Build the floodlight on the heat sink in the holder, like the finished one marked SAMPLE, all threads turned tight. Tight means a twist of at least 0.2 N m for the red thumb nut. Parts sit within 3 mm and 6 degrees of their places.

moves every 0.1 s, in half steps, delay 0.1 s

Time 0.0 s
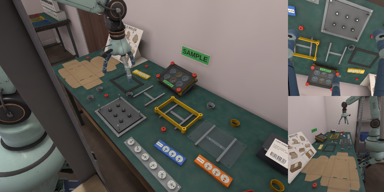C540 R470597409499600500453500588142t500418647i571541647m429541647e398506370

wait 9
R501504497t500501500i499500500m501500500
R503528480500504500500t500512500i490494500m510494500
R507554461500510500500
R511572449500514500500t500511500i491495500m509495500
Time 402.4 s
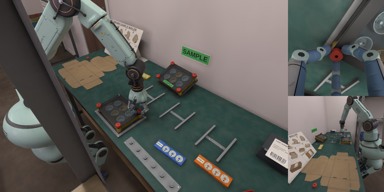C540 R486657404500600500422500562025t500480647i518510647m481510647e431529418

R498500501500478500500t500506500i496498500m501500500
Rt500502499i499499499m502500499
Rt500506496i494496496m508496496
R500502500500508500500t500511494i488492493m514492493
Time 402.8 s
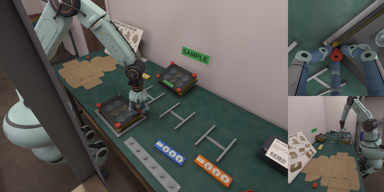C540 R486657404500600500411500546022t500482648i516510647m482510647e431529418

R500500500500546500500t500514493i484491491m518491491
R500500500500588500500
R500500500500608500500m515490492
R500500500500610500500
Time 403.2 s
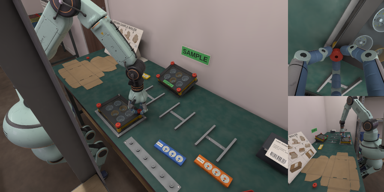C540 R486657404500600500449500586020t500483646i516509646m484510646e431529418

R500500500502610499500
R500500500502612499500
R500500500500610500500
R502500499500610500500
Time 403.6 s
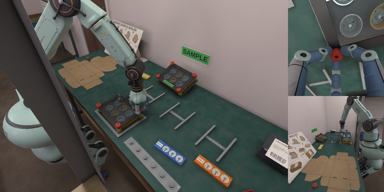C540 R485657404500600500520500598020t500484646i516509646m484510646e431529418

R502500499502612499500
R502500499502610499500
R502500499502610499500
R502500499500610500500
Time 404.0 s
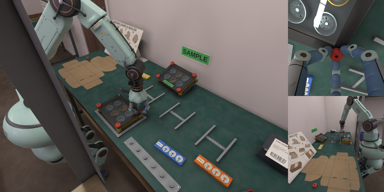C540 R485657405500600500591500541019t500483646i516508646m484510646e431529418

R502500499500610500500
R502500499502610499500
R503500497501610497500
R503500497499610498500i483493492m513489492
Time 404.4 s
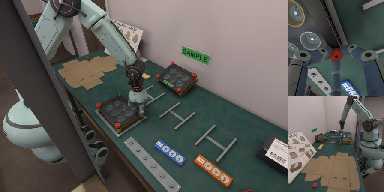C540 R485657405500600500592500460019t500483646i517508646m485509646e431529418

R501500497500610500500
R501500497502610499500
R501500497501612497500
R501500497499612498500
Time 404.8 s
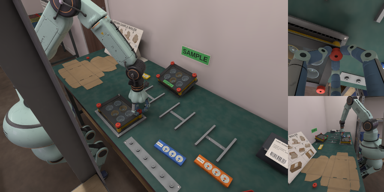C540 R486657405500600501541501409019t500483646i516508646m484508646e431529418

R501502497500610500500
R501502497500610500500
R499500496500612500500
R499500498500610500500
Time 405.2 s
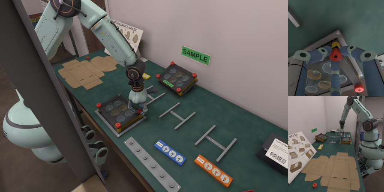C540 R486657405500600500451500413019t500482647i515509646m483508646e431529418

R499500498500612500500
R499500498500612500500t500511495i489494494m511494494
R499502498500610500500t500504498i496498498m504498498
R500502500500596500500t500499500i501500500m499500500
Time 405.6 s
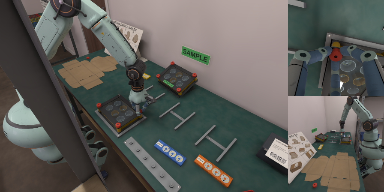C540 R486657404500600500405500469020t500483647i515509646m483508646e431529418

R498500501500518500500t500496500i503502500m497501500
R500502500499434498500t500495500i504503500m496501500
R500502500499396498500t500494500i505503500m496503500
R500500500498388501500t500496500i505503501m496505501
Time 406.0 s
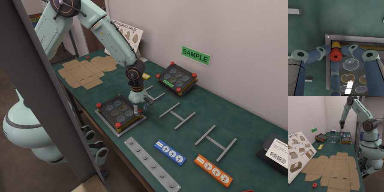C540 R486657405500600500411500454028t500477647i518511646m479509646e431529418

R500500500498390501500t500498500m496506501
R500502500500390500500i501500500m498504501
R500502500500390500500
R500500500500390500500m502499500
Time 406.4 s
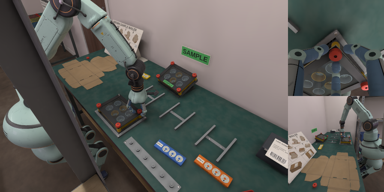C540 R485658405500600500475500403036t500475647i521512646m473512647e431529418

R501498497498390501500m506501500
R502498495498390501500m508502500
R502500495500390500500m510507499
R496502491498388501500t500505498m515513500
